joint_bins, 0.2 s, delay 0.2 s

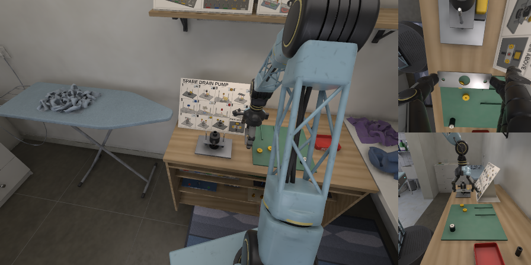R joints 25 31 3 110 -2 39 3, 629 -236 919, -1 0 -100, 92 -40 -1, 114, tips 0 -70 177, 30 101 174, 0 67 179, -30 107 171. Torso joints 486. Camera 19 183 1639, 68 -17 -71, -24 -97 0

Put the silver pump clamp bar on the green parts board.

127 131 121 126 134 127 146 166 128 128 128 128 128 128 128 128 128 128 128 128 128
